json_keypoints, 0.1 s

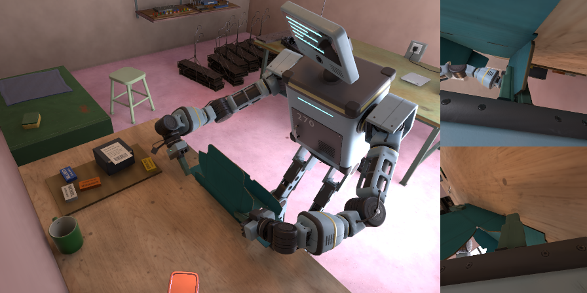R 641 -191 929, 2 74 -67, 0 -67 -74, 0. L 623 96 943, 0 -92 -40, 100 0 1, 2. Base. Camera 1120 537 1772, -51 -58 -63, -78 63 5
{"right": {"points": [639.6, -280.3, 1008.8, 641.4, -184.4, 935.9, 641.4, -197.8, 921.1]}, "left": {"points": [622.6, 205.8, 990.6, 634.0, 95.8, 942.7, 611.5, 95.9, 942.4]}, "base": [0.0, 0.0, 0.000]}

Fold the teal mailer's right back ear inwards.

{"right": {"points": [646.5, -256.8, 1000.0, 648.9, -161.4, 926.6, 648.9, -174.9, 911.8]}, "left": {"points": [621.4, 203.1, 983.6, 630.6, 93.3, 935.1, 610.6, 93.5, 935.0]}}
